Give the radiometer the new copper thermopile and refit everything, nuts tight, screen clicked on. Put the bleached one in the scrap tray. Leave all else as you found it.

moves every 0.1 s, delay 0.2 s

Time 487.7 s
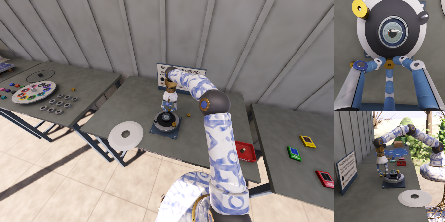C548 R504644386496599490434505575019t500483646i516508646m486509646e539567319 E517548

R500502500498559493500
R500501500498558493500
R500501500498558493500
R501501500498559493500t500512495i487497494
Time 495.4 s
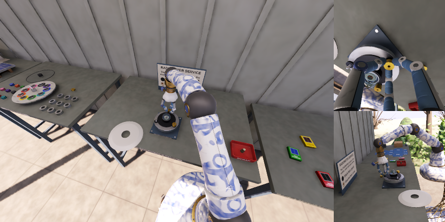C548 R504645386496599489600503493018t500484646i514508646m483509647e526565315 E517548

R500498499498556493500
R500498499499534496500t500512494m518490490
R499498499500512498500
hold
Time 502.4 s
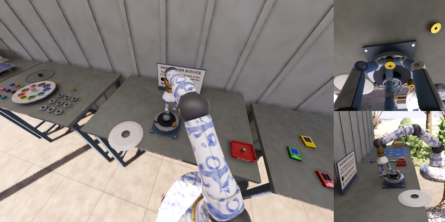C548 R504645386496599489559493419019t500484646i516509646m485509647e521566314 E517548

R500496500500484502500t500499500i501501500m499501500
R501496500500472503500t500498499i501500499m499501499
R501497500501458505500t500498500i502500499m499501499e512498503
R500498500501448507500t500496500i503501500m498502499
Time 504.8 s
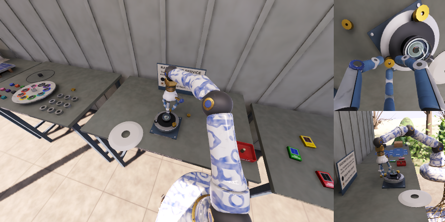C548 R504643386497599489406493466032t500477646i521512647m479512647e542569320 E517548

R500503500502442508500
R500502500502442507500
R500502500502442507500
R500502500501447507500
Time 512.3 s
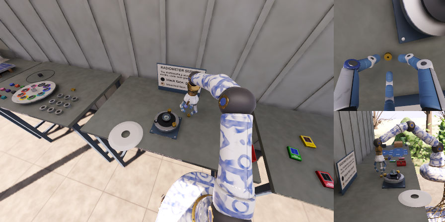C548 R539651388500600498445501584048t500468647i527516647m473516646e552561314 E517548

hold
hold
hold
hold
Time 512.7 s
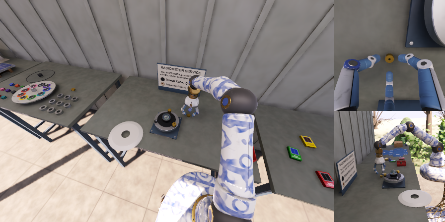C548 R540654389500600500432500573048t500468647i527516647m473516646e554562314 E517548

R500508500t500504500i496498500m504498500
R500515500t500505500
R499515500t500505500i495497500m504497500
R500511500t500505500i495497500m504497500
R500508500t500505500i495497500m504497500
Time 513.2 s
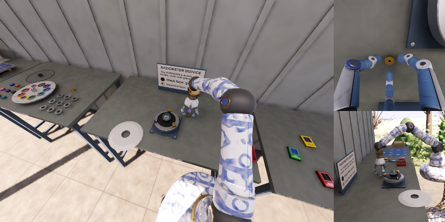C548 R540658389500600500432500574042t500471647i525514647m475515647e554563315 E517548

R500505500t500505500i495497500m504498500
Rt500505500i495497500m504498500
Rt500505500i495497500m504498500
Rt500505500i495497500m504498500
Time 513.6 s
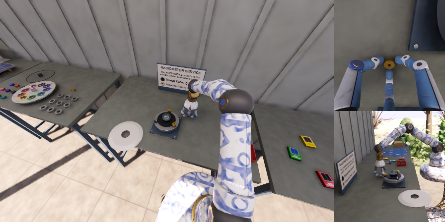C548 R540662389500600500432500574031t500477647i520511647m479512647e554564316 E517548

Rt500505500i495497500m504498500
R500498500t500499500i499500500m504498500
R500496500t500503499i496497498m503498499
R500492500t500507497i491494495m508495496
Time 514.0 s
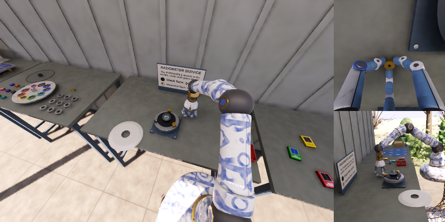C548 R540662389500600500432500574022t500482647i515509647m483510647e554564316 E517548

R499487499500497499500t500511495i486492492m511493493
R496475498500483500500t500508496i489494494m509495495
R491463497499467500500
R482457493499456500500m510495495
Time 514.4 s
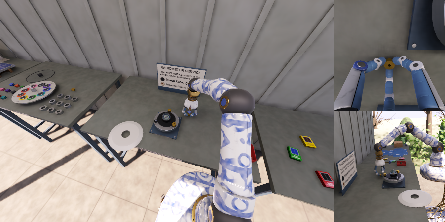C548 R540658389500600500431500573019t500482647i515508647m484509647e554563315 E517548

R470456488499449501500t500509496i488493493m511494494
R461461484499447501500t500510496i487492493m513493494
R455468482500446501500t500511495i486492492m513493493
R451475480500446500500
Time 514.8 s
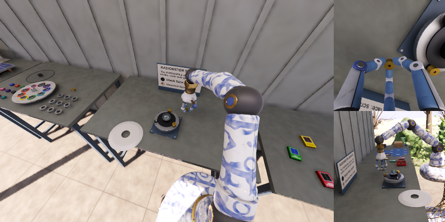C548 R532641385500600500402500520019t500483646i514508647m484509646e554557310 E517548

R450482479499447500500e492497498
R447489479499447501500
R447496479499447501500
R448505478499447501500
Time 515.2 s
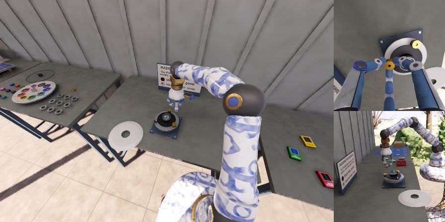C548 R511630377501600500418501442019t500483646i514508646m484509646e550553307 E517548

R452515479499448501500
R465525485499454501500
R478530491500462501500
R490521496500478501500
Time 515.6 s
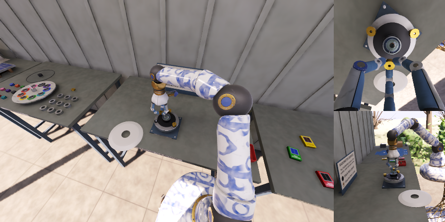C548 R489632368501600500484500401019t500483646i514508646m484509646e544556310 E517548

hold
R501500499500499500500t500509496i489493494m511495495
R501500500t500507497i491494495m509496496
hold
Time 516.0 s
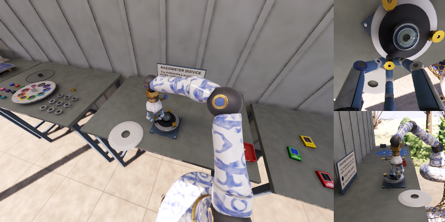C548 R482640366500600500520500402019t500483646i514508646m484509646e543560314 E517548

Ri490494495
hold
R501499499
R502500499
R502502499
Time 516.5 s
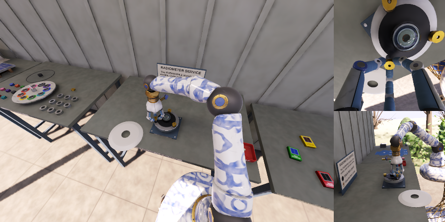C548 R483640366500600500520500402019t500483646i515508647m484509646e543560314 E517548

R501504500
R500506500
R500507500
R500506500
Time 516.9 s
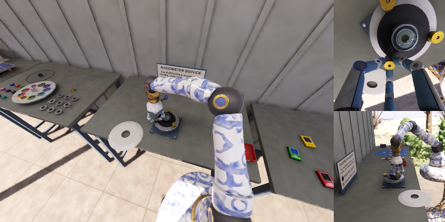C548 R483641365501600500520500402019t500483646i515508647m484509646e543560314 E517548

R500504500
R500502500
R500502500500501500500m509494496
R500502500500507500500t500508497i488494494m510493495
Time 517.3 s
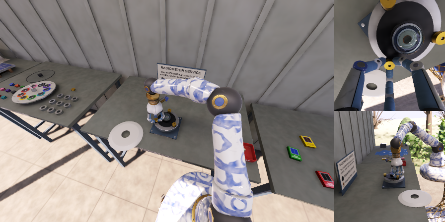C548 R483644365500600500520500402019t500483646i515508647m484510646e543561315 E517548

R500501500501515499500t500509496i487493493m511492494
R500501500502527496500t500510495i485492492m512491493
R499501499503539493500
R498501499505549493500t500510496
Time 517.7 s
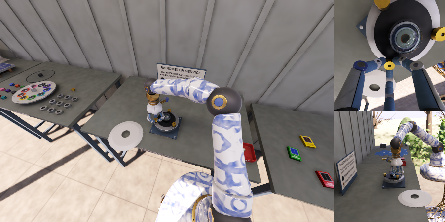C548 R483644365501600500510500400019t500483646i515508646m484510646e542561314 E517548

R498500500507556494500i485493493
R499500500507558496500
R499500500507557499500
R499500500508558501500t500511495i484494492m510492495
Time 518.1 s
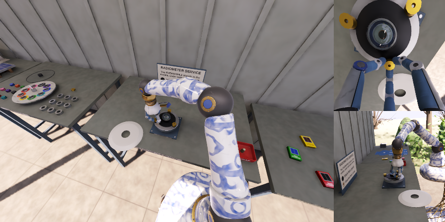C548 R483644365510599502444508418019t500483646i515507646m485509645e533558311 E517548

R499500500508558501500e492496494
R500500500508557501500
R500500501507557501500i485496493
R500500501507558501500
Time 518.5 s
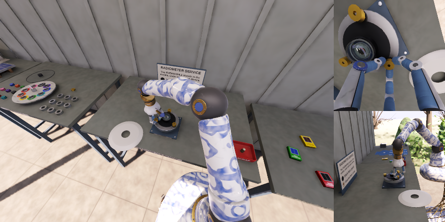C548 R482644365512599502401512490019t500482647i515506646m485509645e528556308 E517548

R500500501508558501500
R500500501508558501500
R500500501508557501500
R500500501508557501500i486496494m512491493
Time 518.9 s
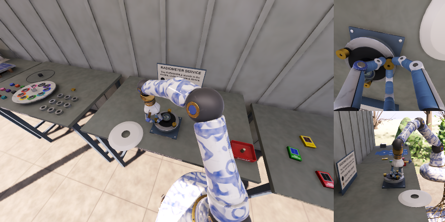C548 R482644365512599502428507569019t500482647i514507646m484509646e524554305 E517548

R501500501508557501500
R501500501507557501500
R501500500507558501500
R501500500508558500500
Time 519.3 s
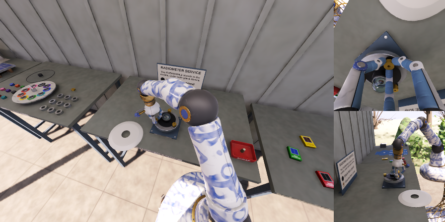C548 R482644365512599503505497600019t500483646i514507646m484509646e519553302 E517548

R501499500508557500500
R501499500508558501500
R501500500508557501500
R501500499507557501500
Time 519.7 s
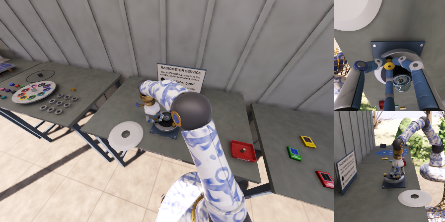C548 R482644365512599502579489560019t500483646i514508646m484510647e514553299 E517548

R500499499507557501500i485496493m512489492
R500499499508558500500
R500499499507554500500
R500499499504533500500
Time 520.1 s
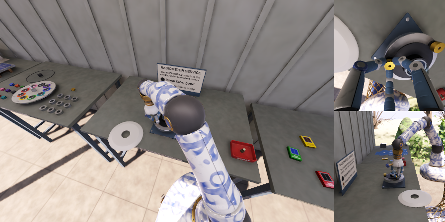C548 R482644365511599502597489478019t500484646i514508647m484510646e510553296 E517548

R500499499502512500500
hold
hold
R499499499499497500500t500507497i488496494m509492495
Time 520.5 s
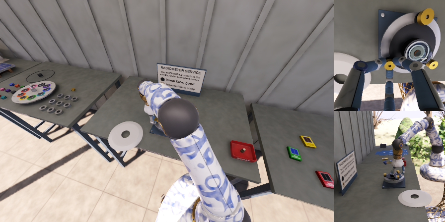C548 R482644365512599502573493432019t500483646i514509647m484509646e507554294 E517548

R499498499499493500500t500502499i496499498m503497498
R499497499498483499500t500499500i501500500m499500500
R500497499496471499500t500499500i501500500m499501500
R500496500494458499500t500498500i501500500m499502500
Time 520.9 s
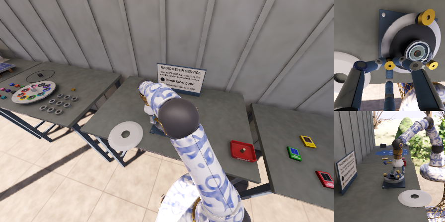C548 R482644365512599502576493435020t500483646i515509647m484509646e507554294 E517548

R500497500493447499500t500497500i501500499m498502500
R500497500493442499500t500497500i503501499m497502500
R501498500492440499500m498501500
R501499500492441499500t500498500i504502500
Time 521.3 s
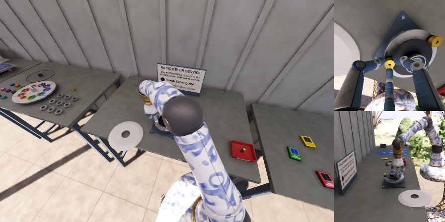C548 R482643365512599502599488490024t500481646i517511648m482510646e510553296 E517548

R500500500492442499500t500498500i502501500
R500500500492441499500
R501500500492441499500
R501500500492441499500
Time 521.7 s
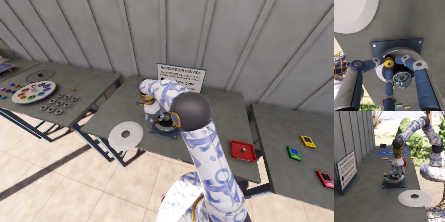C548 R482642365512599502569490571030t500478646i520512647m480511646e515552299 E517548

R500500500492441499500
R500500500492441499500e514503509
R500500500492441499500
R501500500493441499500
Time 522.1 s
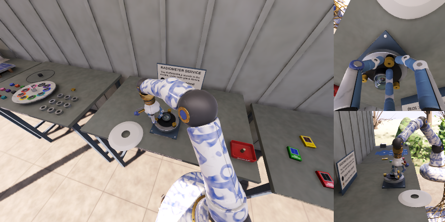C548 R482642365512599502499498600031t500477646i520512647m480511646e520553302 E517548

R500500500492440499500
R500500500492441499500
R500500500492441499500
R501500499492441499500
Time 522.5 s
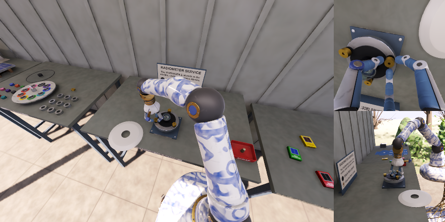C548 R482642365512599503415509553031t500477646i520512647m480511646e525554305 E517548

R500500499492441499500
R500501500492441499500
R500502500493441499500
R500503500493440499500
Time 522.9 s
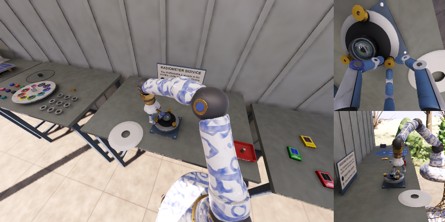C548 R482642365512599502407512466031t500477646i520512647m480511646e529556308 E517548

R500503500492440499500
R500502500492441499500
R500502500493445499500
R501501500496466499500
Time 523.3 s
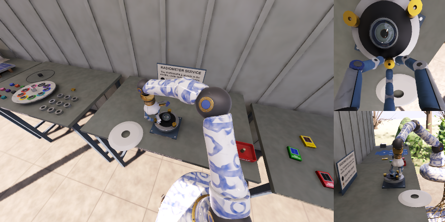C548 R482643365512599502468506405031t500477646i520512647m480511646e534559312 E517548

R501501500499488500500
R500500500500498500500
hold
hold
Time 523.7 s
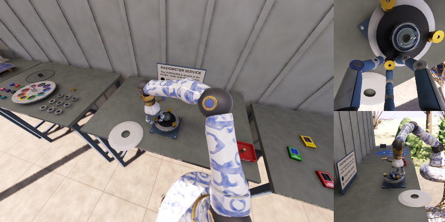C548 R483644365512599502520500402031t500477646i520512647m480511646e536561314 E517548

R501500499500502500500t500502501i497498500m502499501
R501500499501506500500t500508501i492495500m506496501
R500500500502517500500t500502500i498498499m501499500
R499499500504529501500t500506497i492495496m508495496
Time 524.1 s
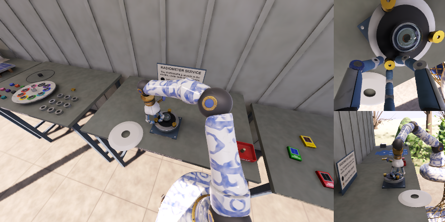C548 R482644365512599502520500402031t500477646i520512647m480511646e536561314 E517548

R500499500506543501500t500510495i487493493m513493493e496496496
R500499499507553501500t500513494i483491491m516491491
R500499500507558501500
R500499500508559501500
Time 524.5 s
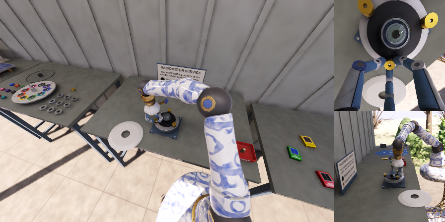C548 R483644365512599503478505403020t500482646i516508646m485509646e534560313 E517548

R499499500508560501500i483494492
R499499500508559501500m514491492
R499499500508559501500i483495492
R500499500508560501500
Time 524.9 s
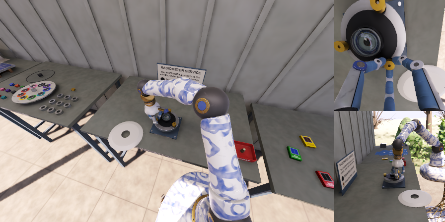C548 R483644365512599502411512455019t500483646i516506645m485509645e530557309 E517548

R500499500508560501500
R500499500508560501500
R500499501508559501500
R500499501509559501500i485496493m515491491
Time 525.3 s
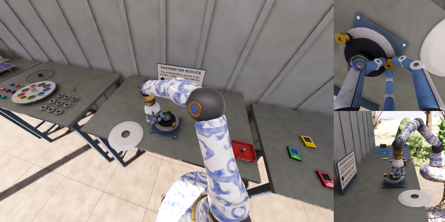C548 R482644365512599502410510542018t500483646i515506645m485509646e525555306 E517548

R500499500509560501500
R500499500508560501500
R500499500508560501500
R501498500508560501500i486495494m517490490
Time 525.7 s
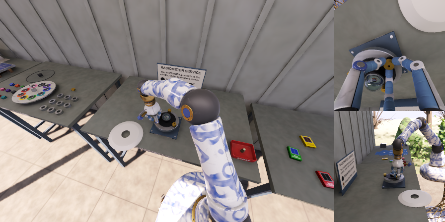C548 R482644365512599502476500597018t500483646i514507645m484508646e520553303 E517548

R501498500508559501500
R500499500508559500500
R500499500508560500500
R500498500508559501500t500509496i484495492
